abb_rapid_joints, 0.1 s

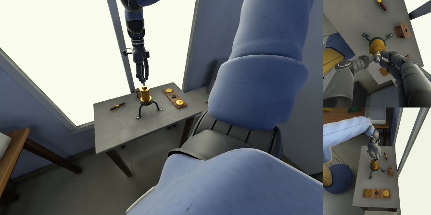R joints -16 134 20 125 -62 32 -157, 578 -420 273, -1 0 -100, 57 -82 0, 16, tips 0 -21 177, 15 18 178, -15 18 178. Torso joints 549. Base. Camera 108 -67 607, 47 -52 -71, -74 -67 0
MoveAbsJ [-16.3,134.2,20.3,124.8,-62.1,32.3,-157.1], vmax, fine, tool0;
g_MoveTo 16.1;
Set_thumb [0.0,-20.8,176.6];
Set_index [15.2,17.9,178.0];
Set_middle [-15.2,17.8,178.3];
Set_torso [549.5];
Set_base [0.0,0.0,0.0];

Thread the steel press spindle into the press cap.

MoveAbsJ [-16.6,133.4,21.1,124.7,-62.8,32.1,-141.5], vmax, fine, tool0;
g_MoveTo 1.4;
Set_thumb [0.0,-5.7,170.5];
Set_index [15.2,6.9,174.2];
Set_middle [-15.2,6.8,174.9];
